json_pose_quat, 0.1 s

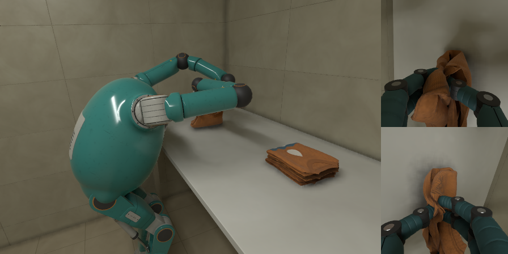R 431 151 124, 24 59 -77, -7 80 59, 0, tips 0 -17 143, 12 -1 145, -12 -2 146. L 575 156 122, 12 61 -79, 4 -79 -61, 2, tips 0 5 144, 12 -14 147, -12 -15 145. Base. Camera -102 -993 490, 36 87 -34, 91 -40 -5
{"right": {"position": [0.431, 0.151, 0.124], "rotation": [0.129, 0.004, 0.941, 0.314], "gripper": 0.000, "thumb": [0.000, -0.017, 0.143], "index": [0.012, -0.001, 0.145], "middle": [-0.012, -0.002, 0.146]}, "left": {"position": [0.575, 0.156, 0.122], "rotation": [0.320, -0.945, 0.002, -0.065], "gripper": 0.002, "thumb": [0.000, 0.005, 0.144], "index": [0.012, -0.014, 0.147], "middle": [-0.012, -0.015, 0.145]}, "base": [0.000, 0.000, 0.000]}

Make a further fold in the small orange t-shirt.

{"right": {"position": [0.431, 0.136, 0.115], "rotation": [0.129, 0.006, 0.937, 0.325], "thumb": [0.000, 0.003, 0.134], "index": [0.012, -0.016, 0.135], "middle": [-0.012, -0.019, 0.135]}, "left": {"position": [0.575, 0.140, 0.113], "rotation": [0.332, -0.941, 0.002, -0.065], "gripper": 0.000, "thumb": [0.000, -0.016, 0.131], "index": [0.012, 0.008, 0.137], "middle": [-0.012, 0.002, 0.138]}}
